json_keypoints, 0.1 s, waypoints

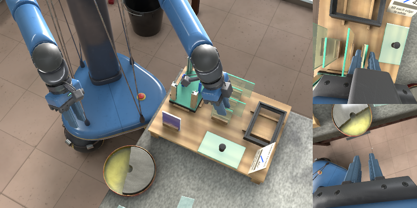R 516 -140 180, 37 6 -93, 60 -77 19, 22. L 593 307 128, 27 26 -93, 70 -71 0, 20. Base. Camera 1075 -43 1091, -50 14 -85, 31 95 -3
{"right": {"points": [472.2, -147.6, 291.7, 503.8, -123.6, 176.5, 529.1, -156.1, 184.3]}, "left": {"points": [560.6, 275.1, 239.5, 606.6, 292.6, 128.2, 578.5, 321.1, 128.3]}, "base": [0.0, 0.0, 0.000]}

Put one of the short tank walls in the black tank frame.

{"right": {"points": [472.4, -147.5, 291.6, 503.9, -123.5, 176.4, 529.3, -156.0, 184.2]}, "left": {"points": [560.8, 275.1, 239.5, 599.7, 299.6, 128.2, 585.7, 313.9, 128.3]}, "base": [-0.1, 0.1, 0.001]}
